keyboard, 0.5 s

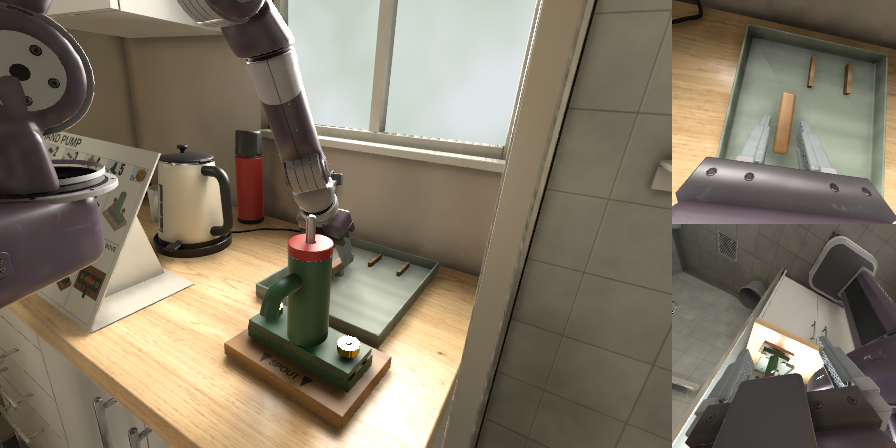R -210 51 -52, 25 90 35, -96 28 -3, 94. L 19 317 669, 27 86 43, 85 0 -53, 38. Base. Camera 375, 2 35 94, 100 -6 0

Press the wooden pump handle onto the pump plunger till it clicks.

L> d5 f17 w8
